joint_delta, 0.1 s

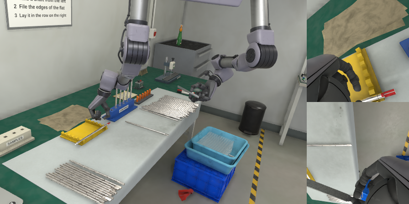R joints -32 2 109 52 -98 81, 118 -80 243, -22 98 2, -19 -2 -98, 0, tips 16 34 109, 21 52 110, 5 45 62, -12 43 55, -28 40 51. L joints -19 2 74 -16 -56 74, 204 322 59, -26 -31 -91, -35 -85 39, 6, tips 16 -31 108, 22 -61 109, 5 -44 74, -11 -40 66, -27 -37 60. Torso joints 739. Base. Camera -938 417 646, 89 -27 -38, -24 -96 11

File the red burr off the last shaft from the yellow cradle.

Rt503512493i499489493m500500500r500500500l500500500 L510509436499553514499t501499500i500503499m500500499r500500499l500500499 B500500500
